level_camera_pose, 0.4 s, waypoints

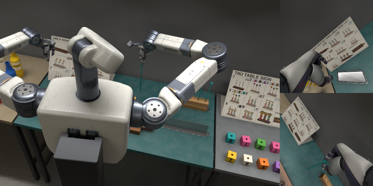R 78 902 1147, 3 100 -2, -21 3 98, 3, tips 15 33 124, 16 58 125, 7 45 64, -10 42 58, -21 41 52. L -438 968 1222, 0 100 0, -24 0 -97, 27, tips 15 -18 124, 15 -76 126, 7 -44 74, -10 -40 66, -21 -39 59. Base. Camera 1281, 5 71 70, 100 -7 0
R519726537503600498479503598003t500500500i500500500m500500500r500500500l500500500 L390742556500600500476500403027t500500500i500500500m500500500r500500500l500500500 B500500500

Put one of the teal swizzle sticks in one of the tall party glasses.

R482721533505600496479505598000t501507498i501493498l500499501 L390742556500600500476500403028i500499500m500500499
